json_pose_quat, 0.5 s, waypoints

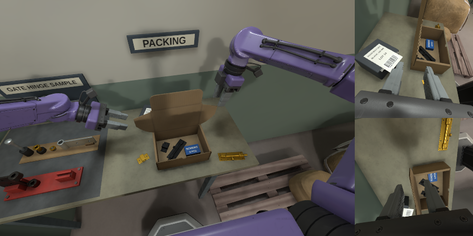R 510 -259 244, -1 15 -99, -100 -2 0, 42. L 512 127 188, 1 -83 -56, -100 -2 0, 43. Base. Camera 126 -14 630, 63 -12 -77, -19 -98 0
{"right": {"position": [0.510, -0.259, 0.244], "rotation": [0.053, -0.711, 0.699, 0.056], "gripper": 0.042}, "left": {"position": [0.512, 0.127, 0.188], "rotation": [0.329, 0.629, -0.620, 0.335], "gripper": 0.043}, "base": [0.000, 0.000, 0.000]}

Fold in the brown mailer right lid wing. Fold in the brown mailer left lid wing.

{"right": {"position": [0.517, -0.257, 0.245], "rotation": [0.062, -0.710, 0.699, 0.061]}}
